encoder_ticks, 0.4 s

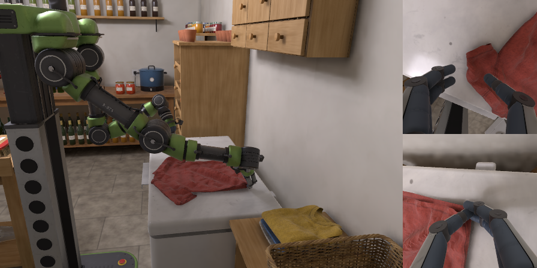R joints 8 46 37 59 -88 54, 763 -170 886, 34 34 -88, 27 -93 -25, 0, tips 0 0 144, 12 -2 146, -12 6 147. L joints 5 -5 126 37 -98 122, 449 188 929, 9 1 -100, 44 -90 3, 49, tips 0 33 145, 12 -33 147, -12 -33 146. Torso joints 640. Base. Camera 391 -1235 1484, 14 94 -32, 99 -15 1
2141,2569,2468,2722,1046,2661,0,0,0,144,12,-2,146,-12,6,147,2109,1991,3485,2474,938,3438,49,0,33,145,12,-33,147,-12,-33,146,640,0,0,2048

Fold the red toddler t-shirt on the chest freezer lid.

2146,2561,2472,2743,1051,2655,0,0,26,127,12,-22,133,-12,-17,135,1931,2025,3487,2381,992,3601,48,0,33,145,12,-33,147,-12,-33,147,640,0,0,2048
